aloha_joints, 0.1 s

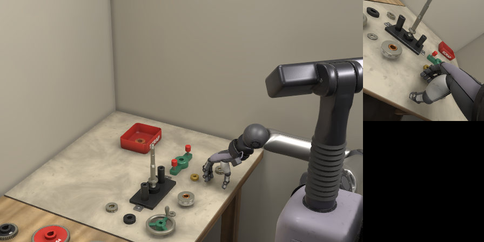R joints 145 111 41 130 -116 -70 39, 412 -311 877, 3 15 -99, 98 -17 0, 46, tips 13 10 104, 17 69 105, 4 69 106, -10 69 103. Torso joints 690. Base. Camera -132 983 1848, 40 -78 -48, -89 -46 1
[2.538, 1.942, 0.718, 2.262, -2.026, -1.213, 0.679, 0.57, 0.013, 0.010, 0.104, 0.017, 0.069, 0.105, 0.004, 0.069, 0.106, -0.010, 0.069, 0.103, 0.690, 0.000, 0.000, 0.000]

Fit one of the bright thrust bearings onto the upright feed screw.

[2.559, 1.925, 0.777, 2.256, -1.966, -1.270, 0.665, 0.57, 0.013, 0.010, 0.105, 0.017, 0.069, 0.106, 0.004, 0.069, 0.106, -0.011, 0.069, 0.103, 0.690, 0.000, 0.000, 0.000]
